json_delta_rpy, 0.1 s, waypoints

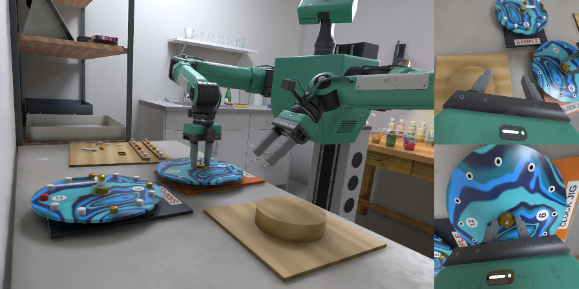R 542 15 54, 0 0 -100, -99 -14 0, 38. L 508 270 140, 64 -17 -75, -26 -97 0, 70. Base. Camera 962 800 292, -51 -84 -19, -86 50 8

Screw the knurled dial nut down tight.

{"right": {"position": {"x": -0.6, "y": 0.4, "z": -0.3}, "rotation": {"roll": 0.0, "pitch": 0.1, "yaw": 29.0}}, "left": {"position": {"x": 0.0, "y": 0.1, "z": -0.2}}, "base": {"forward": -0.3, "left": -0.1, "turn_left": 0.0}}
